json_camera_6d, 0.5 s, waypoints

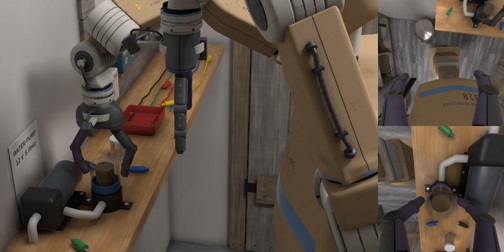R -166 84 1242, 2 90 44, -98 -7 19, 64, tips 0 -41 146, 0 40 147. L -8 -7 968, 2 90 44, 6 -44 90, 126, tips 0 75 146, 0 -74 147. Base. Camera 707, -1 -90 -44
{"right": {"position": [-0.166, 0.084, 1.242], "rotation": [-0.199, 0.436, -0.877, -0.980, -0.071, 0.187], "gripper": 0.064, "thumb": [0.000, -0.041, 0.146], "index": [0.000, 0.040, 0.147]}, "left": {"position": [-0.008, -0.007, 0.968], "rotation": [-0.998, -0.011, 0.062, 0.061, -0.442, 0.895], "gripper": 0.126, "thumb": [0.000, 0.075, 0.146], "index": [0.000, -0.074, 0.147]}, "base": [0.000, 0.000, 0.000]}

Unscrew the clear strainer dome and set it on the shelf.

{"right": {"position": [-0.166, 0.083, 1.242], "rotation": [-0.225, 0.434, -0.872, -0.974, -0.082, 0.210], "gripper": 0.044, "thumb": [0.000, -0.033, 0.146], "index": [0.000, 0.032, 0.147]}, "left": {"position": [-0.008, -0.007, 0.968], "rotation": [-0.998, -0.012, 0.062, 0.061, -0.441, 0.895], "gripper": 0.126, "thumb": [0.000, 0.075, 0.146], "index": [0.000, -0.074, 0.147]}, "base": [0.000, 0.000, 0.000]}
